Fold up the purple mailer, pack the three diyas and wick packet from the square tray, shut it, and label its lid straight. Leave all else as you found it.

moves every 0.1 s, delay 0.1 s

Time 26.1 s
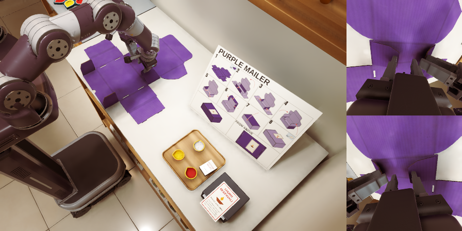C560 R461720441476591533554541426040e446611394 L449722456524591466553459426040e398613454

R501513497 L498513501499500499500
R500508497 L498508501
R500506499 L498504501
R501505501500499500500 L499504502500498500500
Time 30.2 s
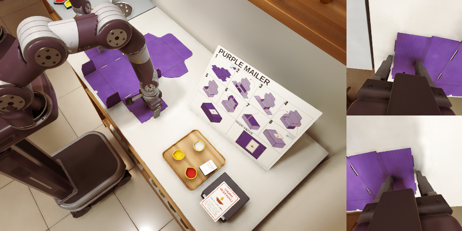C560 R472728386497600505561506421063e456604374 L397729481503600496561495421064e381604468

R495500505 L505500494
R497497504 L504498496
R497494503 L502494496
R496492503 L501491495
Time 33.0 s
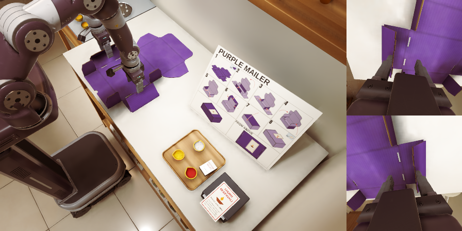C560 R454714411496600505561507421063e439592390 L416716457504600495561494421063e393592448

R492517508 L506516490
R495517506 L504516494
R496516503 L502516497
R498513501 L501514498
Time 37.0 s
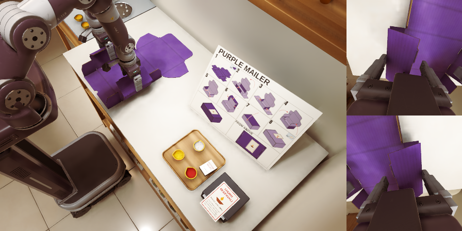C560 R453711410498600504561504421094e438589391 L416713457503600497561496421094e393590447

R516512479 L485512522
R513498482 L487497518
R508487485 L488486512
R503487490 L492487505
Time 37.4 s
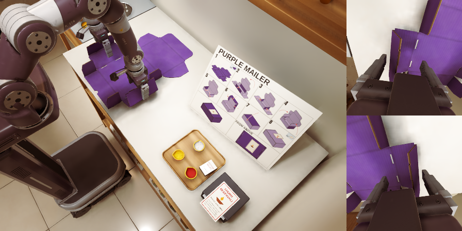C560 R460712403497600505561506421094e442589385 L411714464503600495561494421094e388590453

hold
hold
hold
hold
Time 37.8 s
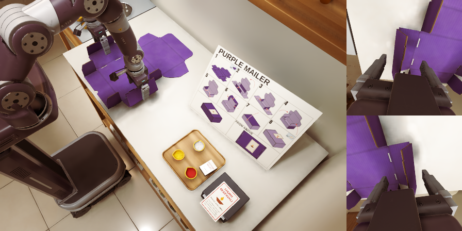C560 R460711402497600504561505421094e443588384 L410713465503600496561494421094e388589453

hold
L498499499
L498499499
hold
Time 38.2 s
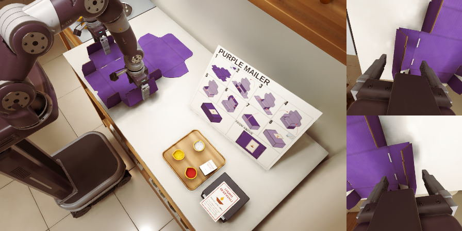C560 R460711402497600504561505421094e443588384 L410712464503600496561495421094e388589453

hold
R498477499 L502477501
R496458498500499500500 L505457501500501500491
R490460499500494500500 L509459497501506499500
R484476500500488500500 L513475492500512497479
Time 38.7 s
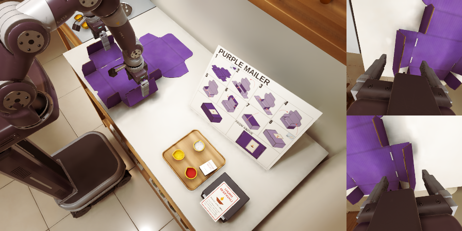C560 R459700402497600505562505422094e438578381 L412702465504600496560495420085e384579450

R482488503499484499500 L518487490500516496500
R482495504499481499500 L520495490500518496488
R481498504500481499500 L519499488500519495500
R479499503500481499500 L519499487500519495488
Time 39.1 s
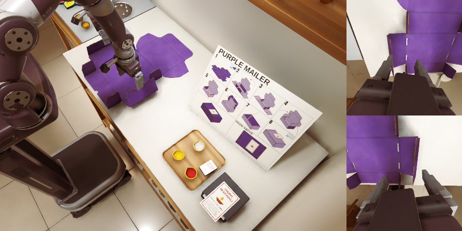C560 R452696403498600503579504439094e432574382 L419697461508600495539492408061e386578446

R478499503500481499500 L519498486500519495500
R478500504500481499500 L519499486500519495487
R478501504500481499500 L520501487500519494500
R480501504500481499500 L520502487499518494492
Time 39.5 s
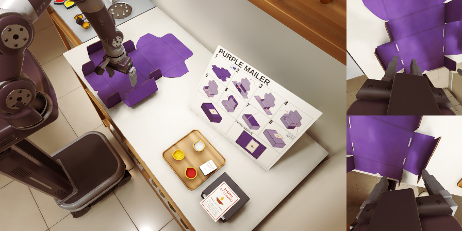C560 R443696405499600503593502464094e427573385 L428697456513599492512491401036e389580443

R480503503500481500500 L518503486499518495500
R480505504500481500500 L517505485500519495495
R482507504500481499500 L516508485500519494500
R483510503500481499500 L515509485500519494494
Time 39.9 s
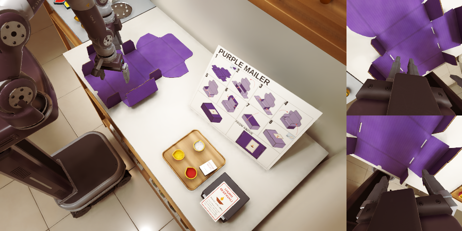C560 R435698407500600502600501491094e422575389 L436700450517598488484490402023e392585441

R484512503500481499500 L513511485500519494500
R485513504500481499500 L513512485500518495495
R484513504500481499500 L513513485500518495500
R484514503500481499500 L513513485500519495497
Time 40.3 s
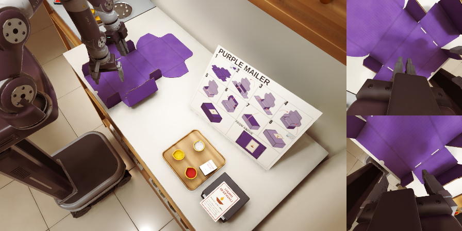C560 R428704409501600502598499520094e419579394 L442705444520597483457492410012e395591439

R485514503500481499500 L512513484500519494500
R485514503500481498500e496508505 L512512485500518494492e510516497
R485514503500481498500 L512513485500519494500
R486517503501482499500 L511515486500518495500
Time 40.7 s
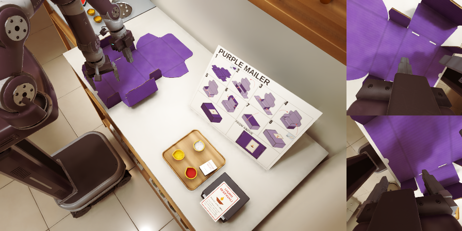C560 R422710410502600502589497546094e414585397 L447711438521595477433496425000e399599438

R489526502501486499500 L509524489500513496500
R493532501500491499500 L506531492500508497500
R496522500 L503523496500504498500
R498507500 L501508499
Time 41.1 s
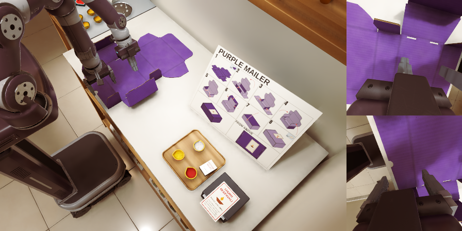C560 R418721411503600502579496562094e411596397 L451722434520594473421499439000e402610437

hold
hold
R500505500 L499507500
R500510500 L499516502
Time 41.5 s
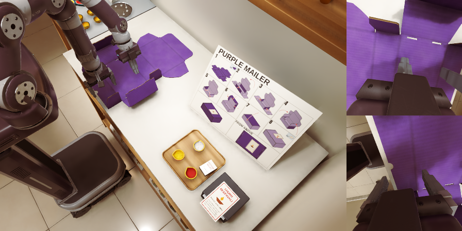C560 R418722411504600502579496561094e411597397 L451722434521594473421500439000e402611437

R501512500 L499517502
R501510501 L499511500
R500508500 L499507499
R501505501 L499506499
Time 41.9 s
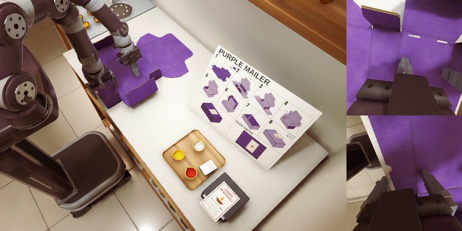C560 R418727412503600502579496561094e411602397 L451728434521594473421500439000e402615438

R504502503 L499507499
R506501504
R507500505 L497507498
R508500506 L496507496
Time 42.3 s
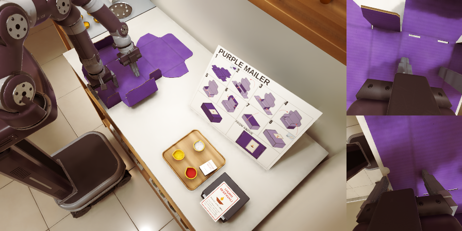C560 R419728413503600502579496561094e413602399 L451728434522594473421501439000e402616438

R506497504501500500500 L495507496
R505494504
R505491505
R504490505
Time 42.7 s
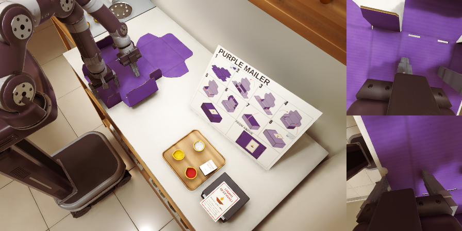C560 R420727413502600502579497561094e414601401 L451728435523594474421502438000e402615438

R504490506
R505489506
R506488507
R507487507
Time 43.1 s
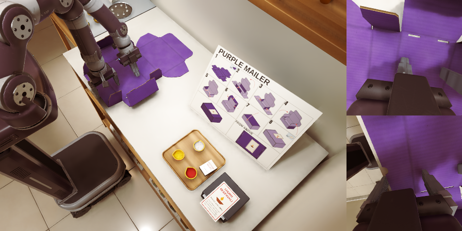C560 R421723413502600502579497561094e415597401 L451728435523594474421502438000e402615438

R508486509
R509487510
R505497507 L495508496
R500509502 L495507496
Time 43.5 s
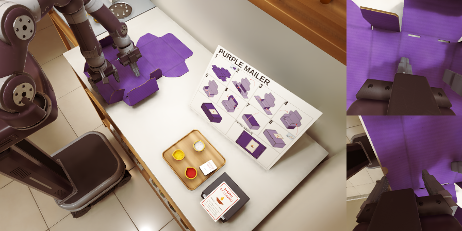C560 R422719414502600502579497562094e416594402 L451728435523594474421502438000e402615438

R495517499 L496506497
R494519498
R496513500
R500504501
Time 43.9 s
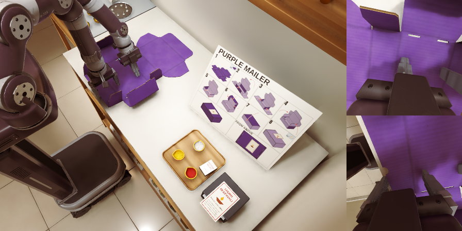C560 R420727413503600503579496561094e413601399 L451728435522594474421501439000e402615438

R504497503
R507493504 L495506496
R509490506
R509487508
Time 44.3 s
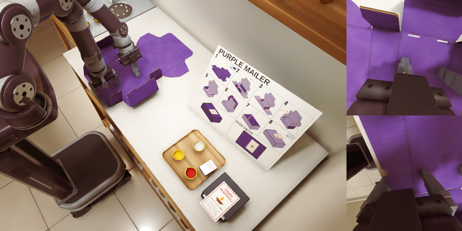C560 R421726414502600502579497561094e415599401 L451728435523594474421502439000e402616438

R510485509
R510484510
R511485511
R512486512
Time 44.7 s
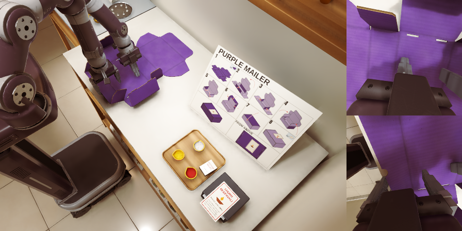C560 R423720415502600502579497562094e418593403 L451728435523594474421502439000e402615438

R513486513
R513488513
R513491512
R510494510501500499470
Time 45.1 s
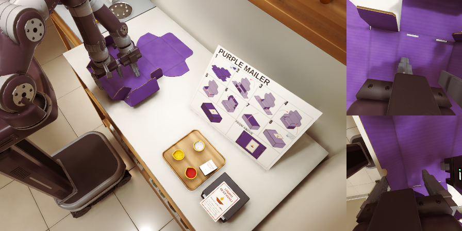C560 R427715418502600502579497562094e420589405 L451728435522594474421502439000e402615438

R501498503500500501500 L496506497
R491501495499500502500
R491501493499501502460
R496499497500500501460
